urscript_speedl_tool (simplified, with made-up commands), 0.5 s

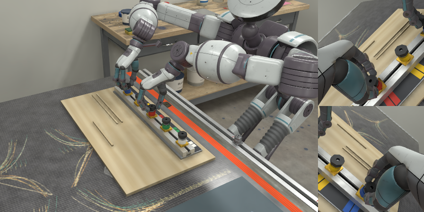R -136 715 1379, -2 100 -3, -72 -3 -69, 23, tips 20 35 153, 34 78 155, 9 79 154. L -21 716 1191, -2 100 -3, 97 2 23, 24, tips 21 -35 153, 34 -80 154, 9 -79 154. Base. Camera 806, 0 52 86, 100 -1 0

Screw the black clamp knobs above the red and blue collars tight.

right: speedl(in_tool([-0.002, 0.001, 0.000, 0.00, -0.06, 1.66]), a=5)
right: rq_move(238)
right: set_thumb([0.000, 0.000, 0.000])
right: set_index([0.000, 0.000, 0.000])
right: set_middle([0.000, 0.000, 0.000])
left: speedl(in_tool([0.000, 0.001, -0.002, 0.01, 0.04, 1.30]), a=5)
left: rq_move(235)
left: set_thumb([0.000, 0.000, 0.000])
left: set_index([0.000, 0.000, 0.000])
left: set_middle([0.000, 0.000, 0.000])
set_base([0.000, 0.000, 0.000])
